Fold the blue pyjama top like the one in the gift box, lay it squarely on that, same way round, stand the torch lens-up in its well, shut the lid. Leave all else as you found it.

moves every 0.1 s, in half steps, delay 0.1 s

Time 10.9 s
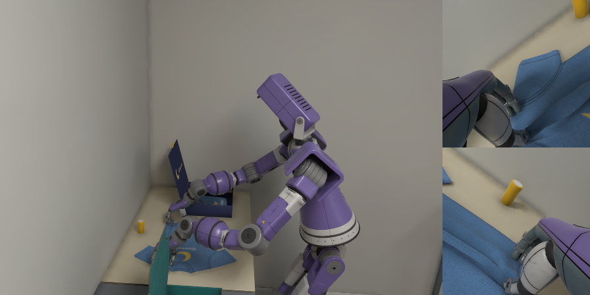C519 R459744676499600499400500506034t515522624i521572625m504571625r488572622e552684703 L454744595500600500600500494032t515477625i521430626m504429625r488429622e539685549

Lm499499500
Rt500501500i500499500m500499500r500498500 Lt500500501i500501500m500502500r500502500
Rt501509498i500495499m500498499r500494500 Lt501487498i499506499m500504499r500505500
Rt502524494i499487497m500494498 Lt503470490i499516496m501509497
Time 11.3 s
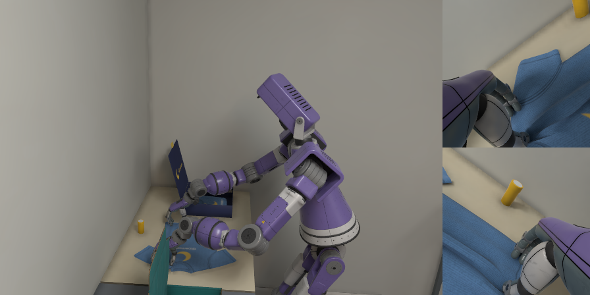C519 R459744676500600499400500506034t515522624i521571625m504571625r488569622e552684703 L454744595500600500600500494031t515476624i521430625m504430625r488431622e539685549

Rt503535488i499481495m500490497 Lt505459482i499522493m500512496r500504500
Rt504534485i499479493m501489497r500498500 Lt503474488i500516495r500504500
R502504502t502519491i500486495m500491498r500496500 Lt501490497i500509498m500505500r500505500
Rt501507498i500490497m500495500r500495500 Lt500496499i500507499m500502501r500505500
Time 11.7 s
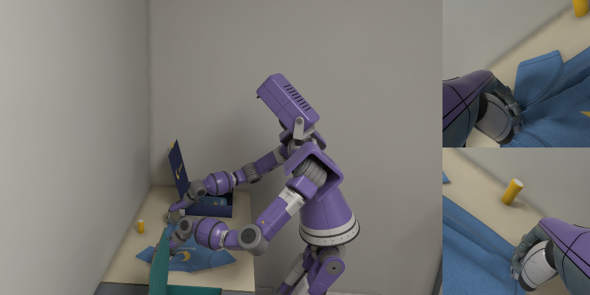C519 R459744676500600500400500506000t517548617i521559623m504560622r488564622e553684703 L454744595500600500600500494000t517454618i521440623m504439623r488437622e539685549

Rt500502500i500492498m500498500r500495500 Lt499499501i500505500r500504500
Rt500498502i500494499m500499501r500496500 Lt499501501m500502500r500503500
Rt499496503i500496500r500496500 Lt499503502i500502500m500501501r500501500
Rt499495503m500500501 Lt498511504i500496501m500497501r500498500
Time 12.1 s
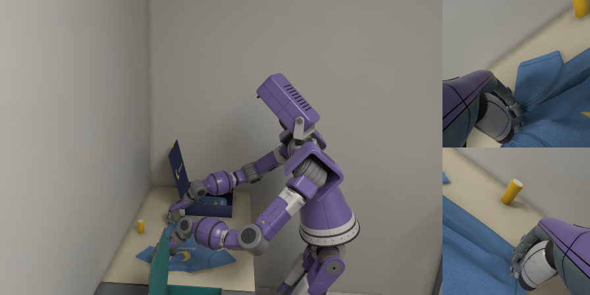C519 R459744676500600500400500506000t517546619i521557623m504558623r488559622e553684703 L454744595500600500600500494001t517456620i521441624m504440624r488441622e539685549

Rt499495502i500499500m500500501r500497500 Lt498514505i500497502m500498502r500497500
Rt499497502i500499500 Lt499509503i500499501m500500501r500499500
Rt500503499i500496499m500498500 Lt500497500m500501500r500504500
Rt501507497i499494498m500497499 Lt502483495i500507498m500505498r500506500
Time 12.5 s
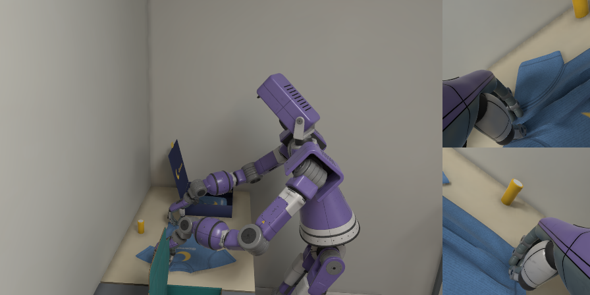C519 R459744676500600499400500506000t516543621i521557624m504558624r488556622e553684703 L454744595500600500600500494012t515467624i521440625m504439625r488439622e539685549

Rt502517492i499488496m500494498r500499500 Lt503473489i499513495m500508497
Rt503522488i499486494m500493497 Lt504468483i499518492m501510496
Rt505527484i499482491m501491496r500499500 Lt505466480i499520490m501511495r500501500
Rt506527483i499480490m501492496r500498500 Lt505466479i499521490m501511495r500501500
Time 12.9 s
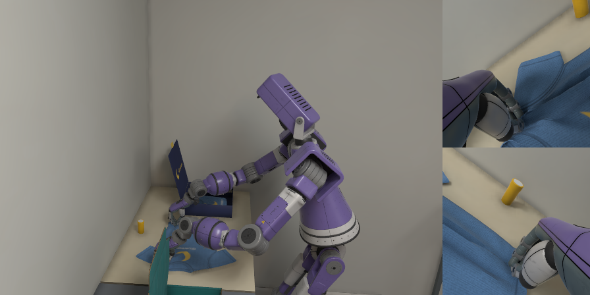C519 R459744676500600500400500506000t515550619i521555624m504553622r488555622e553684703 L454744595500600500600500494000t515457622i520442624m504442624r488444622e539685549

Ri498479490 Lt506465478i499522489m500511495
Rt505525484i497479490m500493497r500498500 Li500523489m500512495r500501500
Rt500488507i499503502m499504504r500498500 Lt505465478r500502500
Rt500491506i499499501m499501503r500495500 Li496524489
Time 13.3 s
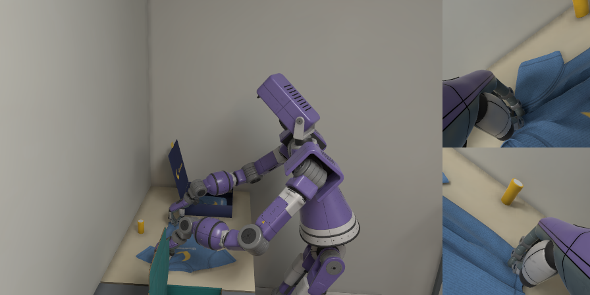C519 R459744676500600500400500506000t515551619i522554624m504551622r488553622e553684703 L454744595500600500600500494000t516455621i523442625m504448622r488445622e539685549

Rt500494505m500499503r500495500 Lm501507497r500502500
Rt501499502i500496500m500496501 Lt505466478i497525488m501508496
Rt501500501i500495500m500495500
Rt501501501i500494500m500495500 Lt505466478i497526488r500501500
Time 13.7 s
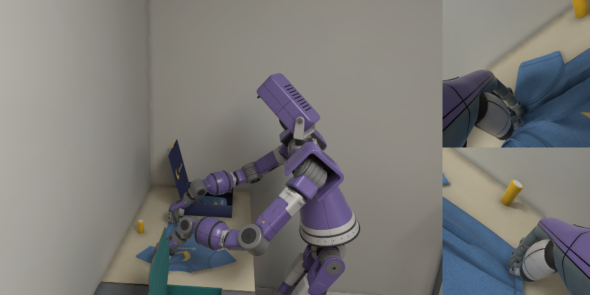C519 R459743676499600499400499506000t515546624i522554626m504550626r488548622e553684703 L455744595500600500600500494000t516454621i522441625m504448623r488448622e539685549

Ri499493498
Rt502511496i498489496m501495497
Rt504530486i497478491m502489494 Lm501508496
Rt507544472i496471484m502486491
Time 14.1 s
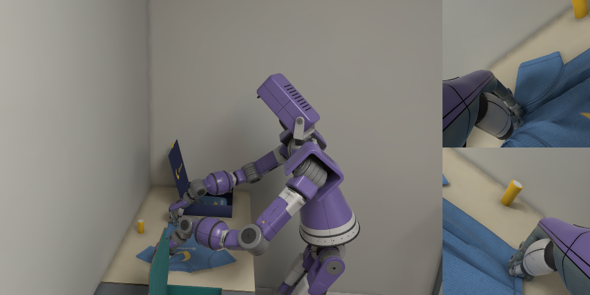C519 R459744676499600499400499506000t514546625i521551626m503547625r488547622e552684703 L455744595500600500600500494000t515454621i521441625m503448623r488448622e539685549

Rt508544472i496471484
Lt506466478
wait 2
Rt508538475
hold
Ri495473485
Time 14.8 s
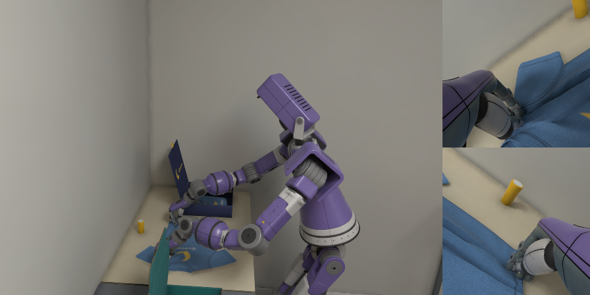C519 R459744676499600499400500506000t514553622i522550625m503546625r488547622e552684703 L455744595500600500600500494000t515454621i521441625m503448623r488448622e539685549

hold
R498500500500500500500 L498500500500500500500
hold
hold
R500502500 Li499527487
L500502500
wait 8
